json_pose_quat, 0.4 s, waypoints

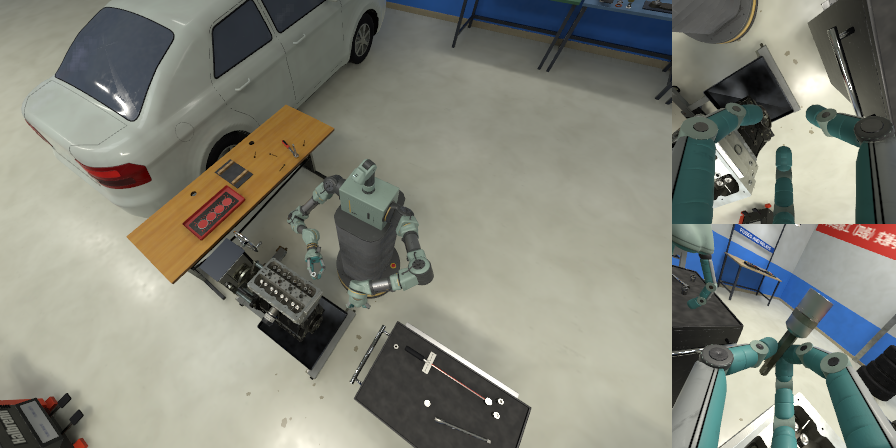R 526 -12 1139, 74 67 0, 67 -74 -4, 3, tips 0 -15 146, 2 5 144, -7 5 143. L 504 230 1068, 0 -1 -100, -1 100 -1, 49, tips 0 32 146, 28 -16 146, -28 -16 146. Base. Camera 796 439 2515, -37 -34 -87, -56 83 -9
{"right": {"position": [0.526, -0.012, 1.139], "rotation": [0.267, -0.666, -0.241, -0.653], "gripper": 0.003, "thumb": [0.000, -0.015, 0.146], "index": [0.002, 0.005, 0.144], "middle": [-0.007, 0.005, 0.143]}, "left": {"position": [0.504, 0.230, 1.068], "rotation": [0.001, 0.005, -1.000, 0.006], "gripper": 0.049, "thumb": [0.000, 0.032, 0.146], "index": [0.028, -0.016, 0.146], "middle": [-0.028, -0.016, 0.146]}, "base": [0.000, 0.000, 0.000]}

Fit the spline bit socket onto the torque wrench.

{"right": {"position": [0.527, -0.012, 1.139], "rotation": [0.267, -0.667, -0.240, -0.653], "gripper": 0.036, "thumb": [0.000, 0.016, 0.124], "index": [-0.029, -0.017, 0.109], "middle": [0.023, -0.014, 0.113]}, "left": {"position": [0.505, 0.230, 1.067], "rotation": [0.001, 0.005, -1.000, 0.005], "thumb": [0.000, 0.033, 0.146], "index": [0.028, -0.016, 0.147]}, "base": [-0.032, 0.095, -0.009]}
